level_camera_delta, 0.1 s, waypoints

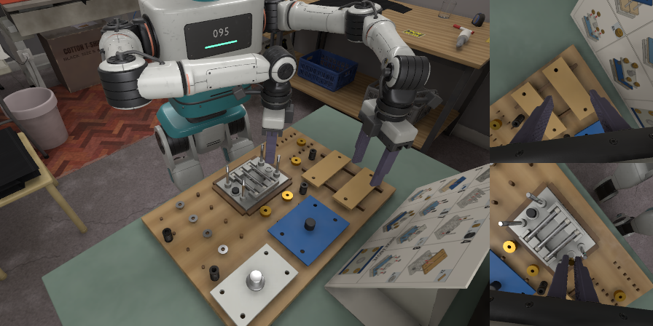R 75 533 584, 0 100 0, 13 0 99, 12. L 310 515 520, 0 100 0, 27 0 -96, 72. Base. Camera 619, 1 69 72, 100 -1 0

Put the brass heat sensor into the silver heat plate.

R500518500501499500497 L499500500
